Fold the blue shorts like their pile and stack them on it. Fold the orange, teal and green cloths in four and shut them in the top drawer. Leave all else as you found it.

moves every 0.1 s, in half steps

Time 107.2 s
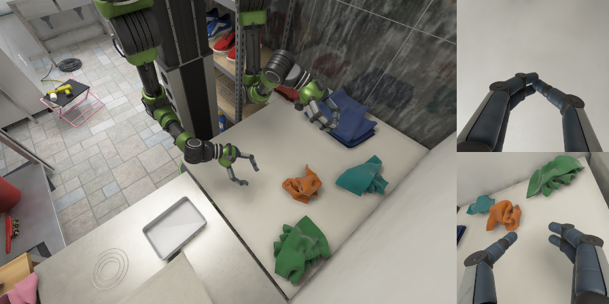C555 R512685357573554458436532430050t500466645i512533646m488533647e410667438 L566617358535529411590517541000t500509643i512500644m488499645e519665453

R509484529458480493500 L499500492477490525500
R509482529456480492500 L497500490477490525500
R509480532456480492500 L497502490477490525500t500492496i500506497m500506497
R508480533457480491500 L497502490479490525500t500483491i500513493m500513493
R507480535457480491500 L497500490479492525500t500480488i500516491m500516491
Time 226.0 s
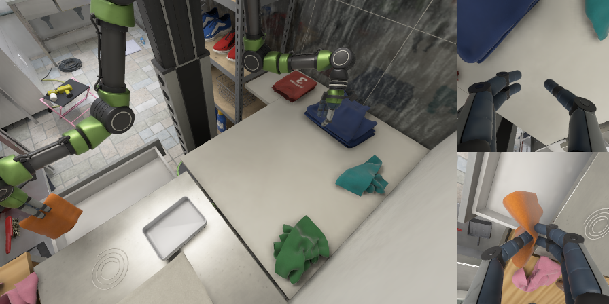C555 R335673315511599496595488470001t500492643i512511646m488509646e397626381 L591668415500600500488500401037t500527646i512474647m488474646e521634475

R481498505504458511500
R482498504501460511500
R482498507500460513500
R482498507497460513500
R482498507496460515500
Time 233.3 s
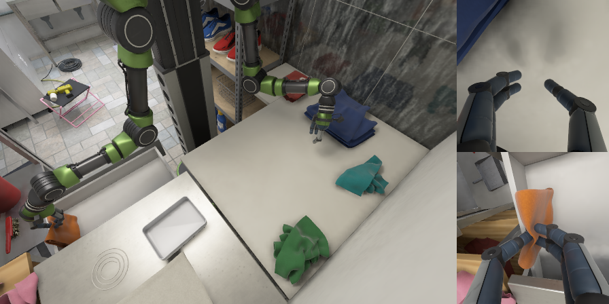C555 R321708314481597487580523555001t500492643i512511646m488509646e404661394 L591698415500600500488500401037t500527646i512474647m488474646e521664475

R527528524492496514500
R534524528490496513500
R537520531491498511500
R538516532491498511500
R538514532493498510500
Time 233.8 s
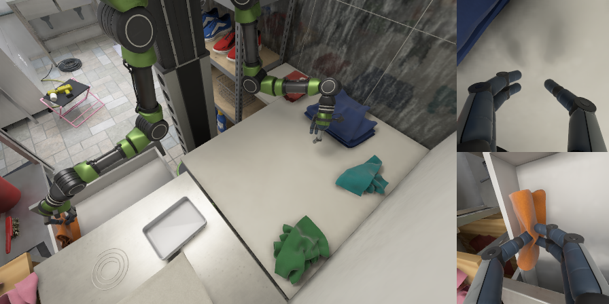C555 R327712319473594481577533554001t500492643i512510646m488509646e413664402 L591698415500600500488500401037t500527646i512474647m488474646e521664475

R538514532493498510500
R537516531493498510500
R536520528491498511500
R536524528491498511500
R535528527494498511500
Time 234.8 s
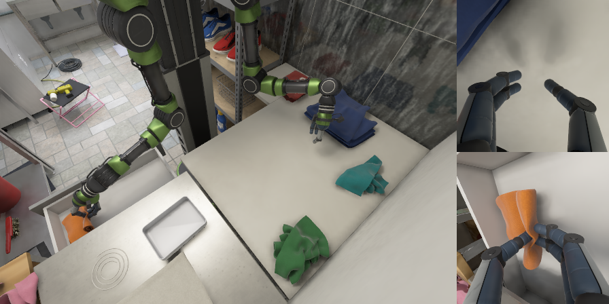C555 R340723330461588472571548551001t500491644i512510646m488509646e427665419 L591698415500600500488500401037t500527646i512474647m488474646e521664475

R530532523494498508500
R527534524494498508500
R524530521495500506500
R519524517496500505500
R511514511
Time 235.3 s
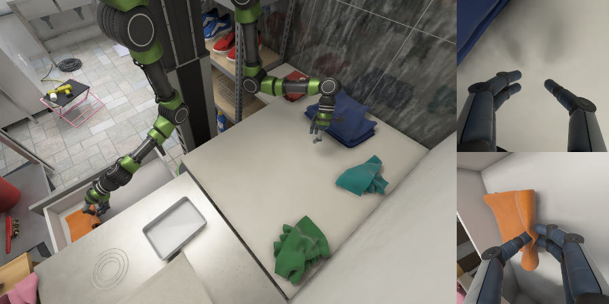C555 R345728333458585469569553550001t500491644i512510646m488509645e431664424 L591698415500600500488500401037t500527646i512474647m488474646e521664475

hold
hold
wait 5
R497500500
hold
hold
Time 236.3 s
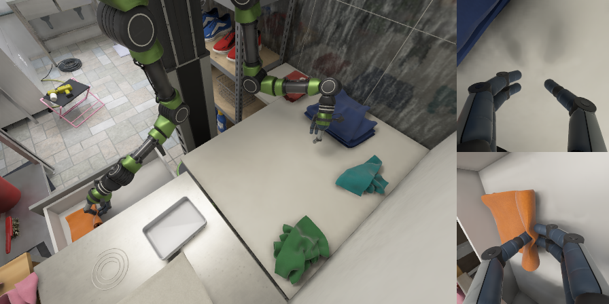C555 R346729334457585469569553550001t500491644i512510646m488509645e432664425 L591698415500600500488500401037t500527646i512474647m488474646e521664475

hold
R500498500499500502500t500520489m500484492
R500498500498500503500t500511494i500491496m500492496
R500500503496500505500t500493500i500507500m500508500
R500500503495500506500t500480502i500518501m500519501
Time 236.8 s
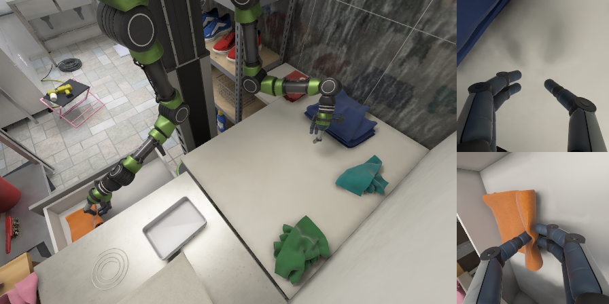C555 R346729334456584468568555549007t500488643i512513646m488512646e432664425 L591698415500600500488500401037t500527646i512474647m488474646e521664475

R502500504494500508500t500478502i500519501m500520501
R502498504493500510500t500482502i500516501m500516501
R502498504493500510500t500493500i500507500m500507500
R504498505493500510500i500502500m500502500
R505498504493500510500t500501500i500499500
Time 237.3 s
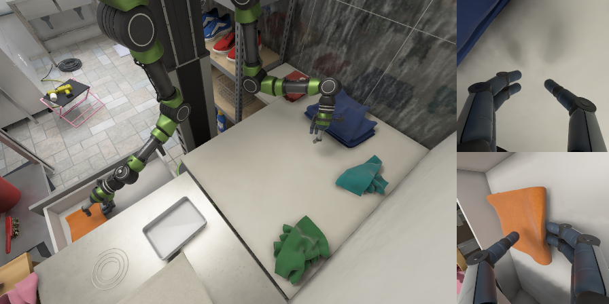C555 R346729334451579464565561546044t500469645i512530647m488530647e433664427 L591698415500600500488500401037t500527646i512474647m488474646e521664475

R506498505494500508500
R510498507
R515496514
R523494520500500500500
R529492525
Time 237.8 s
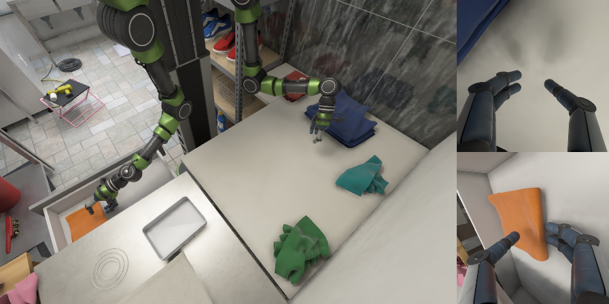C555 R349728336449577463563563545042t500470646i512529647m488530647e434663429 L591698415500600500488500401037t500527646i512474647m488474646e521664475

R535492530501500498500
R540490533502500497500
R540488533
R538486529502500497500
R530478526506504492500
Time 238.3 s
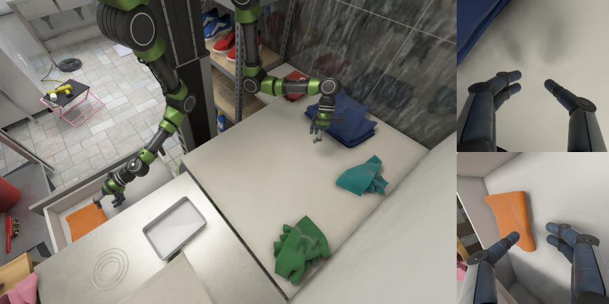C555 R357726342450579464564562546042t500470646i512529647m488530647e438661437 L591698415500600500488500401037t500527646i512474647m488474646e521664475

R524468518508506486500
R520450513512508481500
R518434509514508478500
R516422505517508475500
R513416500516508472500
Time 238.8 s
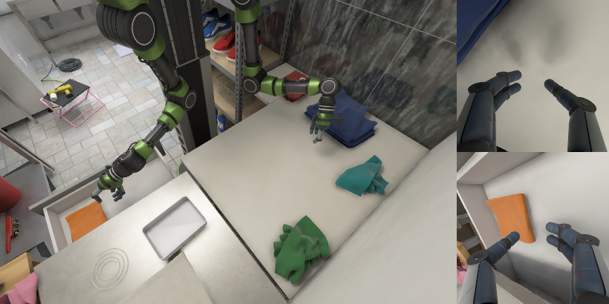C555 R360715345458587474574549546042t500470646i512529647m488530647e439660441 L591698415500600500488500401037t500527646i512474647m488474646e521664475

R508414493515510474500
R500414490514510475500
R492410484514512475500
R486410482513512477500
R482418481510510480500
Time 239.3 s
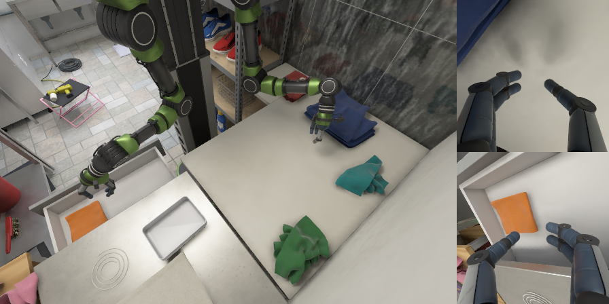C555 R360698342472595485584532544042t500470646i512529647m488530647e434663433 L591698415500600500488500401037t500527646i512474647m488474646e521664475

R482434484509508485500
R487458490506506489500
hold
R497490500
R499496502
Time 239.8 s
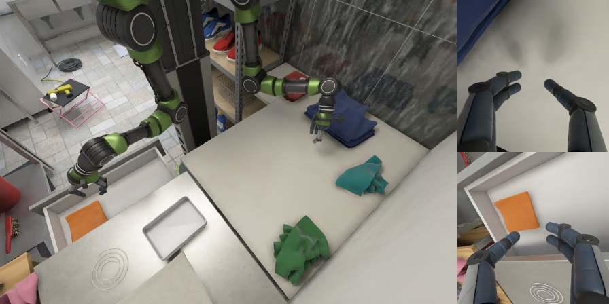C555 R358691340477597489587526542042t500470646i512529647m488530647e430664425 L591698415500600500488500401037t500527646i512474647m488474646e521664475

hold
hold
R506500495496504495500t500496500i500504500m500503500 L502494501t500502499i500498500m500498500
R517498491490508490500 L503490500
R531496483483514482500m500503500 L507482498
R543494477478518476500 L510478497498502499500
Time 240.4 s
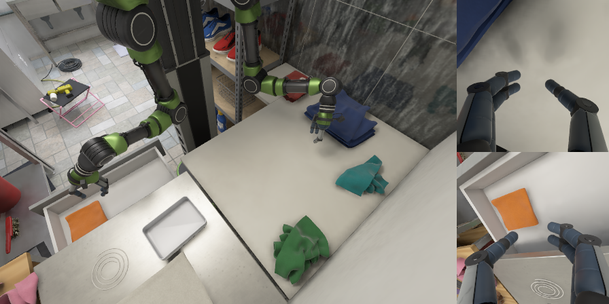C555 R361691339481597486590523538048t500467645i512532647m488532647e430664425 L591697415500600500488500401040t500529645i512472647m488472647e522664474

R548492474476522472500 L512474497
R551490473475522470500 L512474497498502499500
R551488473474524468500 L514474495
R551488473473524466500 L514476495498502499500
R550488475473524466500 L514476495
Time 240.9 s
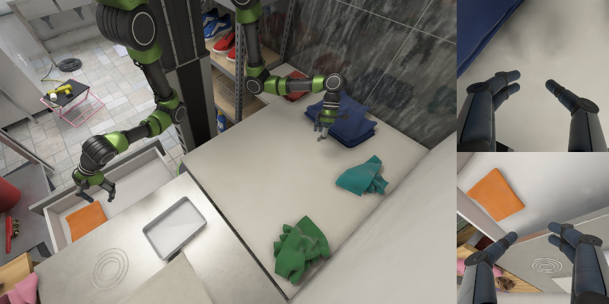C555 R371689333497596471597509521049t500466645i512533647m488532647e429664425 L594693414500600499486499401040t500529645i512472647m488472647e525664473

R550486475473524469500 L514476495
R548486477476526469500 L514476495498502499500
R547484478477528467500 L515476497
R547480478480528467500 L515476497498502499500
R544478479481528465500 L515476497
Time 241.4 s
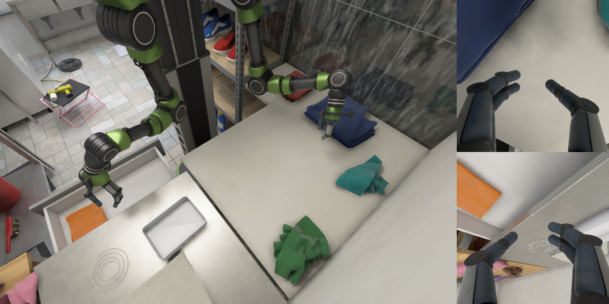C555 R381686328510589455599490503049t500466645i512533647m488532647e429664426 L597688413501600498485499401040t500529645i512472647m488472647e529663471

R544476479481528465500 L516476495498502499500
R543474480481528465500 L516476495
R542474482480528467500 L516480495498502499500
R542474485483528467500 L516482495
R540474488483528467500 L518486493498502499500
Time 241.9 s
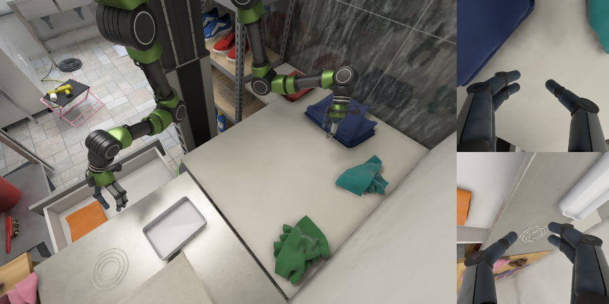C555 R390681323519579441593467486049t500466645i512533647m488532647e429664426 L601684411502600498484498401040t500529645i512472647m488472647e533662469

R537472488486530466500 L518488493
R536474490488532466500 L518492493497502498500
R534474488491532465500 L519494495
R534472488491532465500 L519496495
R532472492491532465500 L519496495
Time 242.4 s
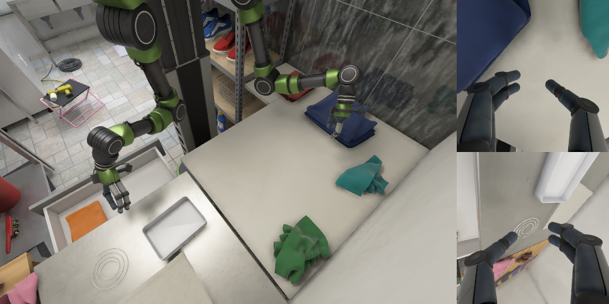C555 R398676321522569431579445471049t500466645i512533647m488532647e428664427 L605683410502600496483497401040t500529645i512472647m488472647e536660467

R531474496491532465500 L520496493498502499500
R528476499493532467500 L520496493
R526476502494532468500 L522496494497502498500
R524478505497534468500 L522498494
R522478507500534467500 L522500494
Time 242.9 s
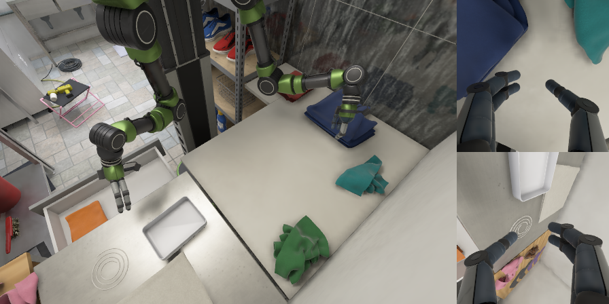C555 R404671320520560423556429459049t500466645i512533647m488532647e428664428 L609682408503600495482496402040t500529645i512472647m488472647e539659466

R521478509502534468500 L523498493498502499500
R520480510502534468500 L523498493
R521482511502534468500 L525498494497502498500
R523486513503534467500 L525498494
R530488513503528467500 L525498494
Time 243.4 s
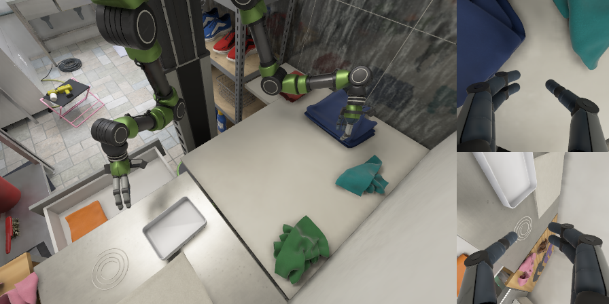C555 R408667322514557419529420448049t500466645i512533647m488532647e428664428 L614682407504600494481495402040t500529645i512472647m488472647e543658465

R546492505501516466500 L526498492500502497500
R568494494498502466500 L526498492500502497500
R595498482495490464500 L529498492498502496500
R616498473495486464500 L529498492
R632498470494484462500 L529498492497502498500
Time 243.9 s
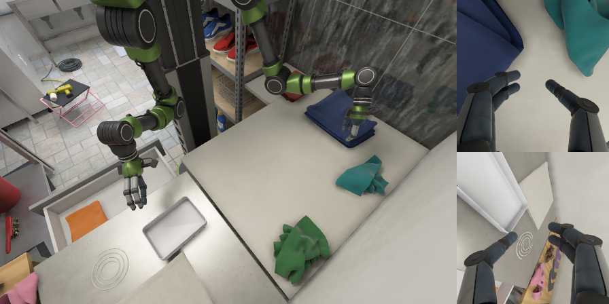C555 R423666320524553419507415447049t500466645i512533647m488532647e426664429 L620682405506600493480494402040t500529645i512472647m488472647e547656463

R636498474494484462500 L529498492
R635498483496482462500 L530498493
R629496493502484461500 L530498493498502499500
R627494502506484459500 L532498492497502498500
R624492510510484457500 L532498492
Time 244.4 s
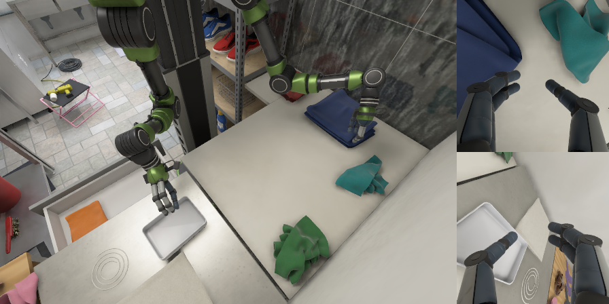C555 R449665317545543422491415448049t500466645i512533647m488532647e423664429 L626682403506599491479493403040t500529645i512472647m488472647e552653461

R623492517510484457500 L532498492497502498500
R622492526512484459500 L532498492
R616492533515486458500 L532498492
R612490541519486459500 L533498493498502496500
R606490546522486461500 L533498493
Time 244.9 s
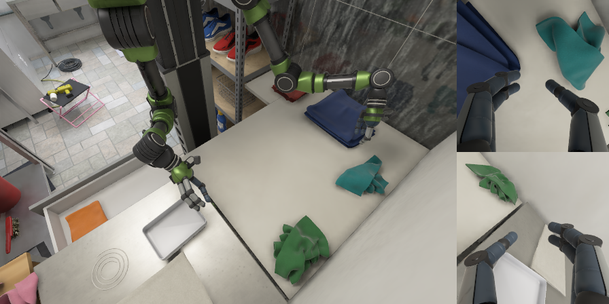C555 R474664322562535430473425439049t500466645i512533647m488532647e420664428 L633682401507599490478492403041t500529645i512472647m488472647e557650460

R605490551526486462500 L533498493
R603490554528486464500 L535498491
R600490557530486465500 L535498491497500498500
R594490558531486466500 L535498491497502498500
R589490561531486466500 L533498493
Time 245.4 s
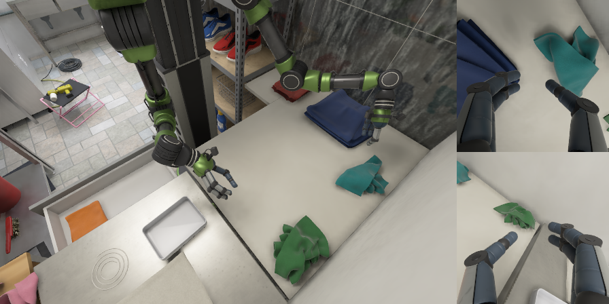C555 R495662332576531442464446424049t500466645i512533647m488532647e418664427 L640683400509599489477491403041t500529645i512472647m488472647e562646458

R584490565534486468500 L533496493
R578490565536484472500 L532496492497500498500
R574490567538484476500 L533496490
R570492569540484478500 L532498492497502498500
R565492573541486479500 L533498493
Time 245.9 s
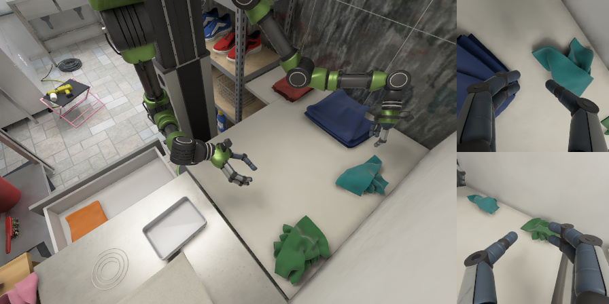C555 R511660345586528457464474410049t500466645i512533647m488532647e416664426 L647682398509599487476490404041t500529645i512472647m488472647e568641456

R558492570539486479500 L530498493
R540494553529490485500 L522496494500500497500
hold
hold
R499498504501498498500
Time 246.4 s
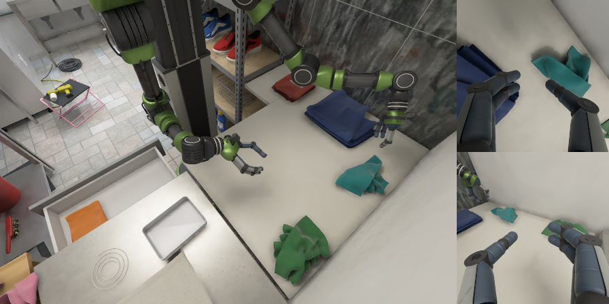C555 R519659355591527468468494405049t500466645i512533647m488533647e415664425 L652682397510599487475490404041t500529645i512472647m488472647e571638455

L497498500
hold
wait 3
R496498499
hold
hold
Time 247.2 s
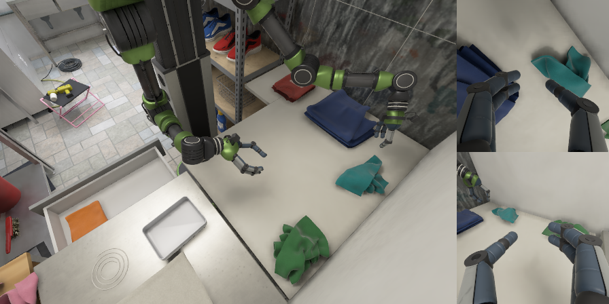C555 R519659355591527468469494405049t500466645i512533647m488533647e415664425 L652682397511599487475490404041t500529645i512472647m488472647e571638455

hold
hold
R506498512505498496500 L503498500
R513498523510496493500 L507498498
R513498523512496494500 L508496499
R506498515
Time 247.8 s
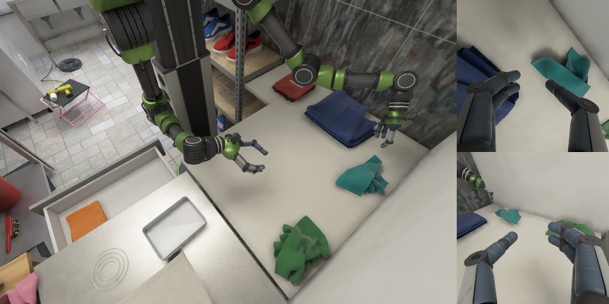C555 R521659357592526470470498405049t500466645i512533647m488533647e415664425 L653682396510599487475490404041t500529645i512472647m488472647e572637455

L500498500
hold
hold
L501500496502508501500t500497500i500504500m500504500
L506502489506516502500t500496500i500505500m500505500
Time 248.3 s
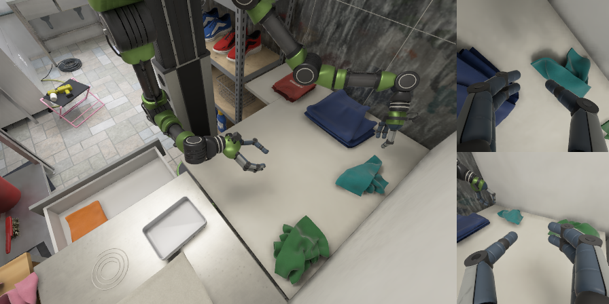C555 R521659358592526471470500405049t500466645i512533647m488533647e414664425 L653683396510599487473490404038t500528645i512473647m488473647e573636455

L509504485508522503500i500505500
L512506481509526502500t500496500i500505500m500505500
L512506481510526503500t500496500m500504500
L511504483510524503500t500500501i500501500m500501500
L507502488506518502500t500494499i500505499m500505499
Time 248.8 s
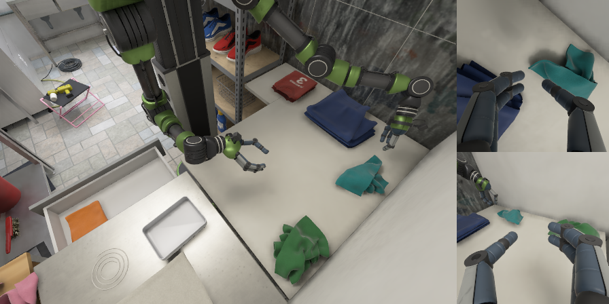C555 R521659358592526471470500405049t500466645i512533647m488533647e414664425 L656684393506600492458495409028t500524645i512479647m488479646e581625450

Lt500498500i500501500m500501500
Lt500494498i500505499m500505499
Lt500501501i500499501m500499501
hold
Lt500502501
Li500499500m500499500
hold
L496496502
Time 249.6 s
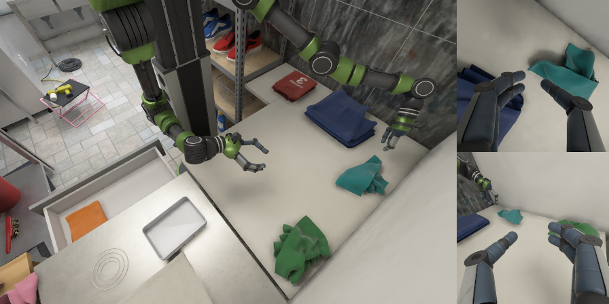C555 R521659358592526471470500405049t500466645i512533647m488533647e414664425 L657685392505600492455496411024t500521645i512480647m488480647e583620448

hold
L495496504
hold
hold
hold
R497500500
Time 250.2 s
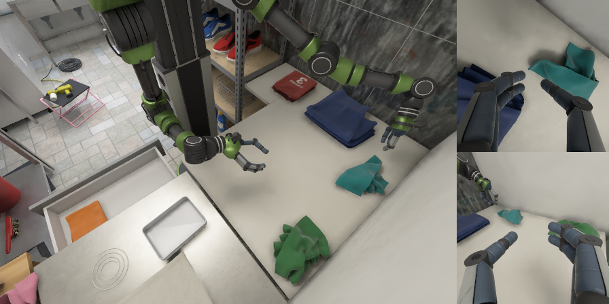C555 R521659358592526471470500405049t500466645i512533647m488533647e414664425 L656684392505600492455496411024t500521645i512480647m488480647e583621448

R497510500e501510498 L496506499e502504497
R497526500e501526498 L496522499e502520497
R497544500e501542498 L497544500e502536497
R497560500e500552500 L497560500e502544497
R497564500e500556500 L497564500e502548497
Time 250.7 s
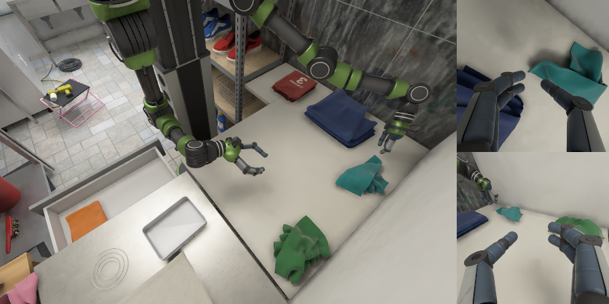C555 R521666358592526471470500405049t500466645i512533647m488533647e414669425 L656692392505600492455496411024t500521645i512480647m488480647e583626448

R497562500e500556500 L497560500e502550497
R497558500e501556498 L496554502e502552497
R497548500e502556497 L496544502e501552498
R497532500e504548495 L496530502e501546498
hold
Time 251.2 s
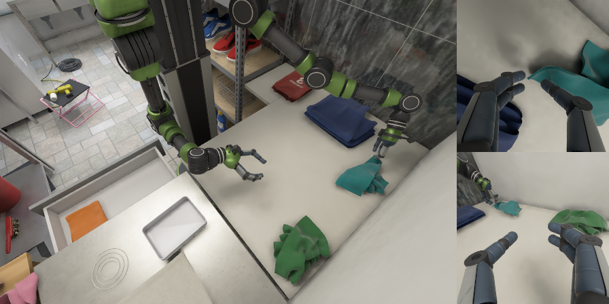C555 R521676358592526471470500405049t500466645i512533647m488533647e414680425 L656701392505600492455496411024t500521645i512480647m488480647e583636448

L497504500
hold
hold
L497502500
L497508500
L497516500
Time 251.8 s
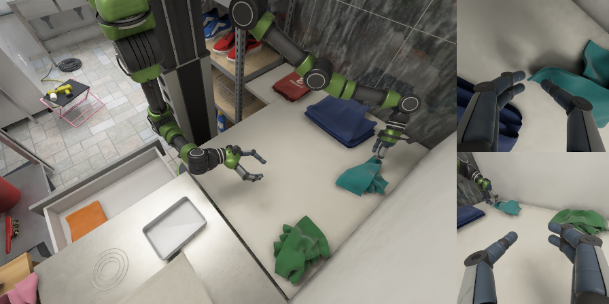C555 R521676358592526471470500405049t500466645i512533647m488533647e414682425 L656703392505600492455496411024t500521645i512480647m488480647e583638448

L496524502503500500500
L496528502
L496528502
L497524500
L497518500
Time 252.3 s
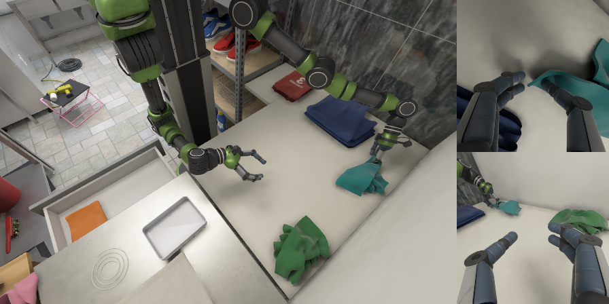C555 R521676358592526471470500405049t500466645i512533647m488533647e414682425 L656708392505600494455497411024t500521645i512480647m488480647e584636447

L497512500
hold
hold
hold
hold
L496498499t500496500i500505500m500504500
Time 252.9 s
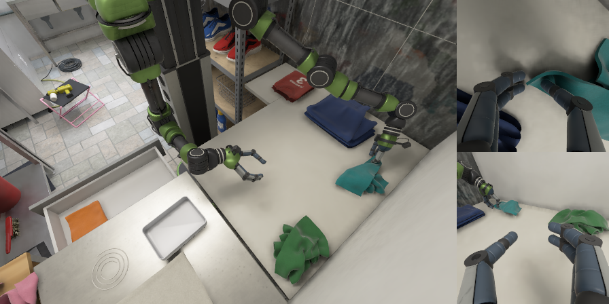C555 R521676358592526471470500405049t500466645i512533647m488533647e414682425 L656709392505600494455497411024t500521645i512480647m488480647e585634447

L494498495t500495500m500505500
L492498494i500505500
L492498494t500495500i500505500m500505500
L492498494t500495500i500505500m500505500
L492498494i500505500m500505500
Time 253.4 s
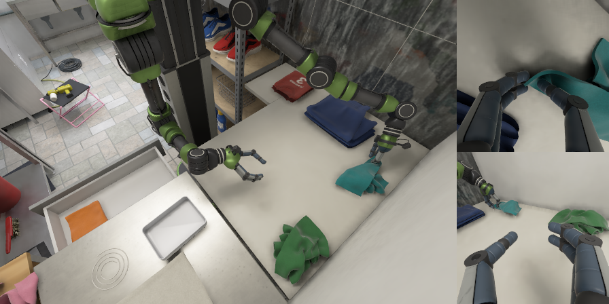C555 R521676358592526471470500405049t500466645i512533647m488533647e414682425 L656709391505600493455497411011t500515645i512487647m488486647e584634446

L492500494t500495500i500506500m500505500
L494500495t500495500i500506500m500505500
Li500506500m500505500
Lt500495500i500506500m500505500
Lt500495500i500507499m500506500
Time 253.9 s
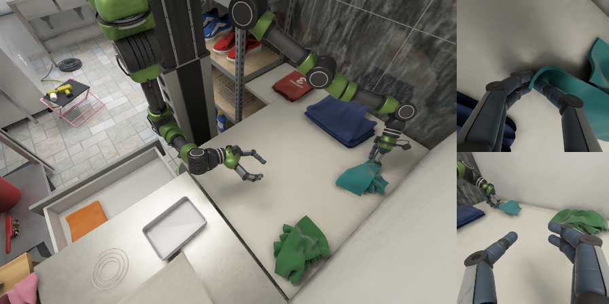C555 R521676358592526471470500405049t500466645i512533647m488533647e414682425 L655709390506600493455497411001t500510646i512492648m488492647e584634446

Lt500499500i500508499m500507500
Li500504498m500508499
Lt500492496i500509496m500507496
Lt500481491i500515492m500513492
Lt500473485i500522488m500519488
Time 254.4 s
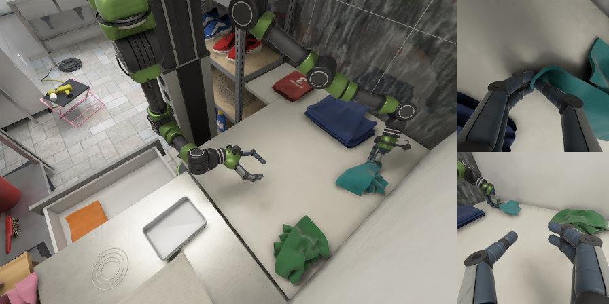C555 R521676358592526471470500405049t500466645i512533647m488533647e415682425 L655709390505600493455497411000t500510646i512494648m488495647e584634446

L496500502t500472484i500523487m500521488
Lm500520489
hold
Li500523488
hold
R499492502e501494498 L496492502e501490498
R499480502e501482498 L496480502e501478498
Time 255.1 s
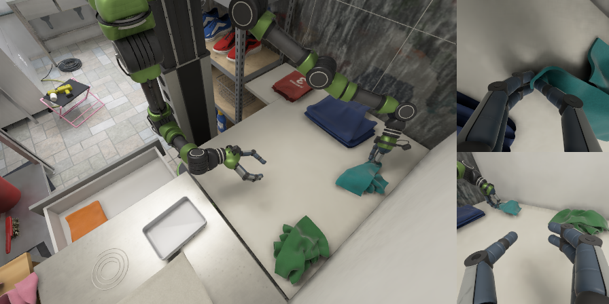C555 R521676358592526471470500405049t500466645i512533647m488533647e414682425 L655709390505600493455497411000t500510646i512494648m488495647e584634446

R499464502e501466498 L496464502e501460498
R496448502e501452498 L496446502e501450498
R496434502e502446497 L496432502e500446500
R494432501e502444497 L496428502e497446500
R497434500e504444495 L496432502e500444500
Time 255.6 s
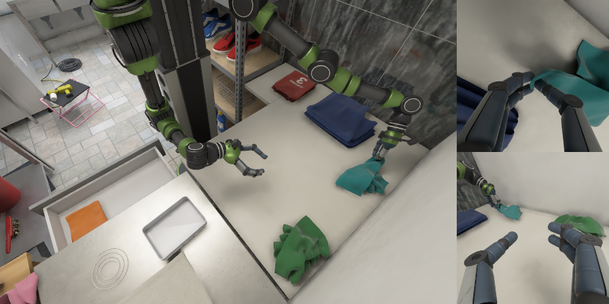C555 R521666358592526471470500404049t500466645i512533647m488533647e415673425 L655700390506600494455497411000t500510646i512494648m488495647e584627446

R498440499e502444497 L496438502e501440498
R498442499e502444497 L496440502e501438498
R497442500e501442498 L497440500e501438498
R497442500e501444498 L496440502e501438498
R496440502e501444498 L496438502e501438498
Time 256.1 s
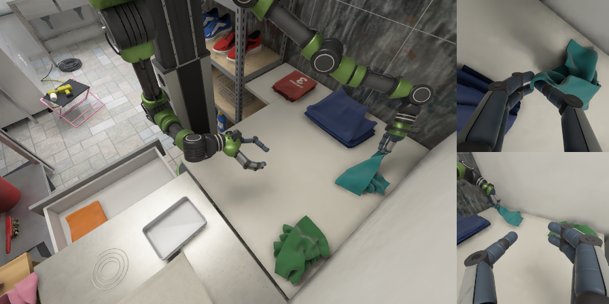C555 R521654358592526471470500405049t500466645i512533647m488533647e415662425 L655688390506600494455497411000t500510646i512494648m488495647e583616446

R497442500e501444498 L496440502e502438497
R497444500e501444498 L496442502e502438497
R497446500e501444498 L494444501e502436497
R497446500e501442498 L496442499e502436497
R497450500e500442500 L496448499e505432496
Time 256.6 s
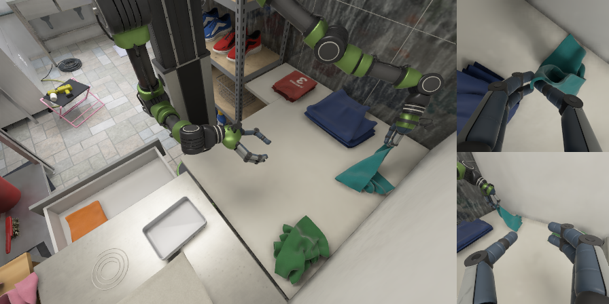C555 R521644358592526471470500405049t500466645i512533647m488533647e415651425 L655677390505600494455497411000t500510646i512494648m488495647e583605446

R497460500e500450500 L496458502e506436495
L496474502
hold
hold
hold
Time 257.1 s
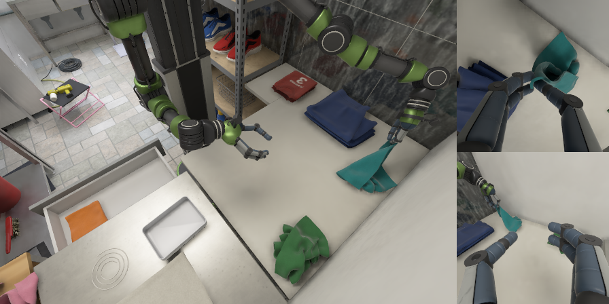C555 R521639358592526471470500405049t500466645i512533647m488533647e414644425 L655672390505600494455497411000t500510646i512494648m488495647e584597446

hold
R493504502 L492480501497498500500
R489514501500498497500 L484462501493498500500
R483526502 L473438499488500499500
R480534503498496496500 L463418499486500499500
